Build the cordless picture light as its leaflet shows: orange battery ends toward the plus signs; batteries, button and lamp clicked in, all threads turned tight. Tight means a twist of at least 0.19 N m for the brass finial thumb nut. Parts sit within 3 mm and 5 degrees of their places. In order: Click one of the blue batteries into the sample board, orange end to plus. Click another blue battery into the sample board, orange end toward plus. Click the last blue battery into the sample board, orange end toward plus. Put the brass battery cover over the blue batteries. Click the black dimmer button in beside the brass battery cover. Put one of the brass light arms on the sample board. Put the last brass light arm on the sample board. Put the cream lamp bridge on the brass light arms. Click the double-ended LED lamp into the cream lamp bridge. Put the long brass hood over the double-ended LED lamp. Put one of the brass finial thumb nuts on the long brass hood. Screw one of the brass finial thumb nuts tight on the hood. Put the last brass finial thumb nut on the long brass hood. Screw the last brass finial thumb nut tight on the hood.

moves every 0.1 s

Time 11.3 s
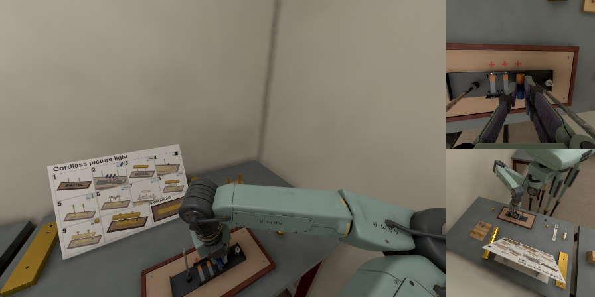C523 R498613317511598516588483544013e579553286

R500505500
R501505499
R501504499
R501503499
R500502499
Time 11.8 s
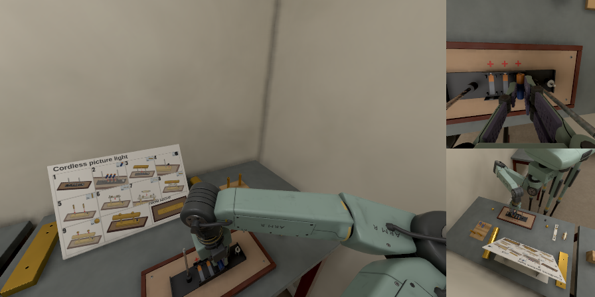C523 R498615317511598516588483544013e579554285

R500502499497500498500
R500503500494500497500
R500504501493500497500
R500505501495500497500
hold
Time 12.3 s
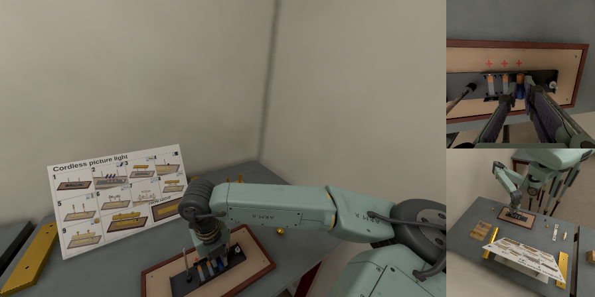C523 R498617317515598508588482545013e576553289

R500501499499500499500
R500501499
hold
hold
R500500500500500500500
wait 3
R500500500500500500510
R500500500500500500504
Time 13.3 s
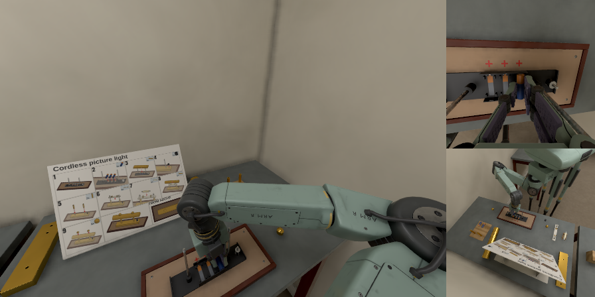C523 R498617317516598508587482545016e576553290

hold
hold
R500499500
R500496500
R499494500
R499494500
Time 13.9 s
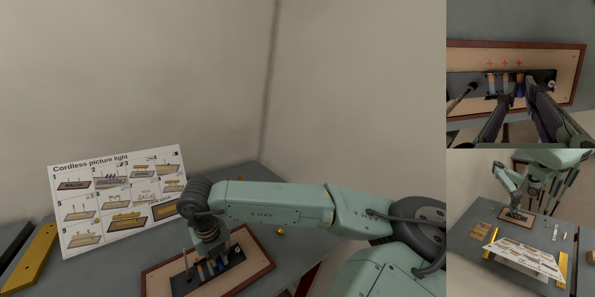C523 R498615317516598508587482545017e576552290

R499496500
R500498500
hold
hold
R500500500500501500489
hold
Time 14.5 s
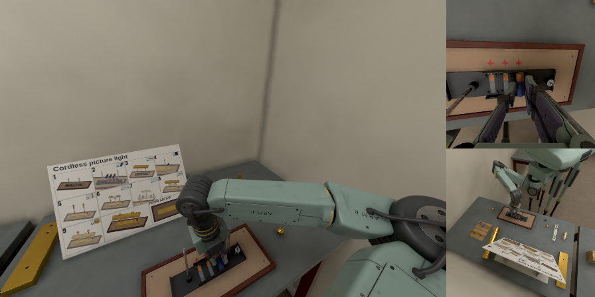C523 R498614317516598508588482544015e576551290

hold
hold
hold
hold
R500501500
R500503500
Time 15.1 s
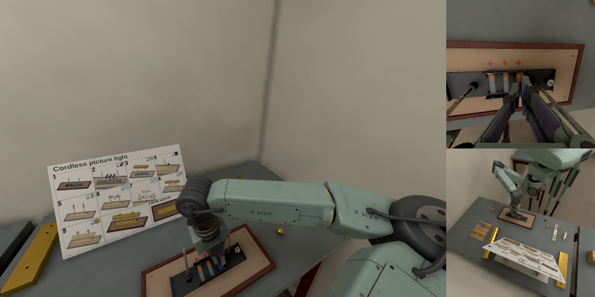C523 R498614317516598508588482544002e576551290

R500506500
R500507500
R500508500
R500510500
R500509500
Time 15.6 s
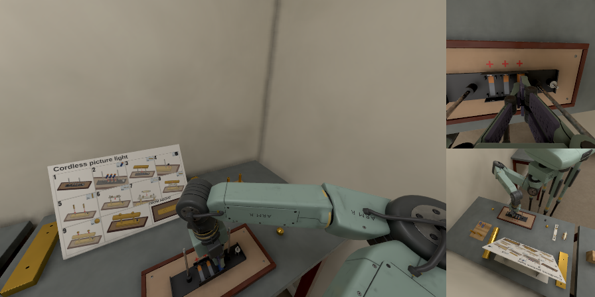C523 R498617317516598508588482544000e575552291

R500507500500500501497
hold
hold
R500507500499500500500
hold
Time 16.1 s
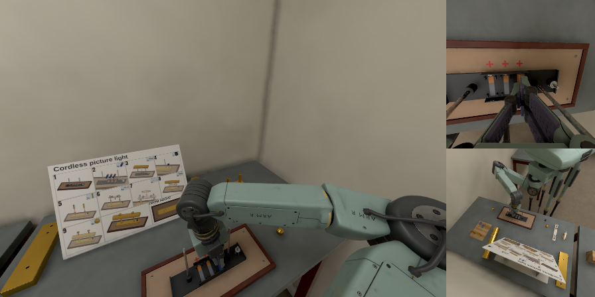C523 R498617317516598508588482544000e576552291

hold
R500499500500499500510
R500490500
R500481501500500501500
R498477502499500501518
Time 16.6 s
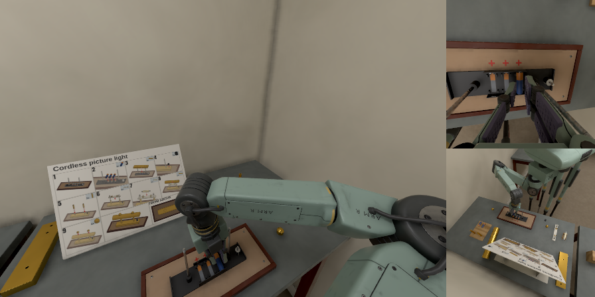C523 R498611317515598508588483545017e576551289

R491479508498500502500
R486485517498500503500
R491490531498499505500
R503495542498498505500
R517497548498499504500
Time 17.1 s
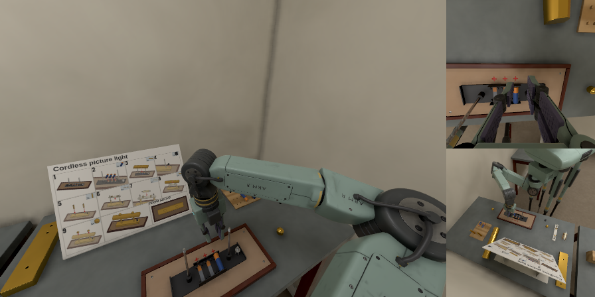C523 R495605331509600504588490547026e573551294

R526497552498500503500
R530497553499500503500
R531497553500500503500
R532497553500500502500
R532496554500500501500
